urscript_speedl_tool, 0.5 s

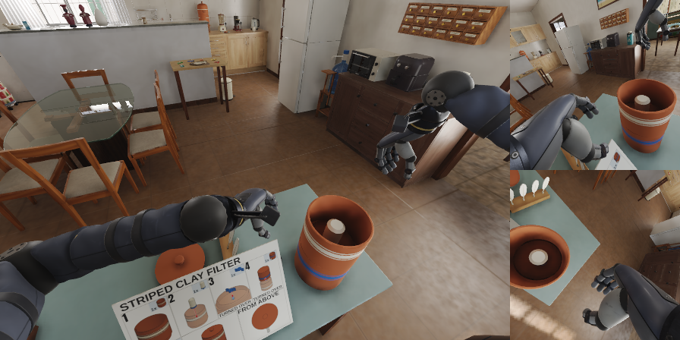R 378 366 411, 33 89 -32, -35 43 83, 42, tips 16 18 124, 21 75 125, 4 75 125, -12 76 122, -28 78 109. L 35 429 301, 41 91 5, -22 15 -96, 56, tips 15 -11 124, 24 -82 125, 6 -82 125, -10 -40 66, -21 -39 60. Base. Head -12 41. Camera 801, 0 66 75, 100 0 0

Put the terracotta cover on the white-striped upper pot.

speedl(in_tool([-0.095, -0.062, 0.082, 0.00, 0.00, 0.00]), a=5) # right
rq_move(143) # right
set_thumb([0.000, 0.000, 0.000]) # right
set_index([0.000, 0.000, 0.000]) # right
set_middle([0.000, 0.000, 0.000]) # right
set_ring([0.000, 0.000, 0.000]) # right
set_little([0.000, 0.000, 0.000]) # right
speedl(in_tool([-0.234, 0.024, -0.017, 0.00, 0.29, -0.17]), a=5) # left
rq_move(107) # left
set_thumb([0.000, 0.000, 0.000]) # left
set_index([0.000, 0.000, 0.000]) # left
set_middle([0.000, 0.000, 0.000]) # left
set_ring([0.000, 0.000, 0.000]) # left
set_little([0.000, 0.000, 0.000]) # left
set_base([0.000, 0.000, 0.000])
set_head([0.00, 0.00])
